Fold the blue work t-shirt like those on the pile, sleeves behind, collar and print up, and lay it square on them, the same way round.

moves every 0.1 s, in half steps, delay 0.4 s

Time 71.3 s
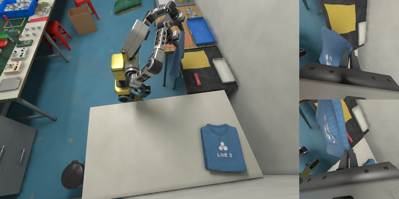C561 R555694475557582508581446477005e509668402 L569694522554584493581446477007e502691570

B525500500
R497498500 B515500500
B506500498
B504500488
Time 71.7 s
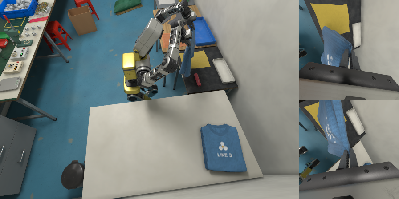C561 R573694476557582508581446477005e525668403 L587694524553584493581446478007e518691571

B508499471
L503500497500502500500 B514499454
R504502495 L505502494 B518499442
B520499436
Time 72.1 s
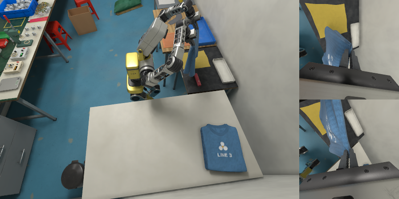C561 R579694476557582507581446477005e533668404 L593694524554584493581446477007e526691572

B520499435
B518499440
B515499450
B511500465
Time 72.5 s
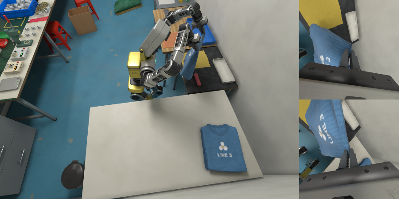C561 R585694460558582499576446465005e529668397 L606694505552584485577446465007e543691564

L497498503 B505500483
hold
R499498504 L498498506 B500500500
B501500497
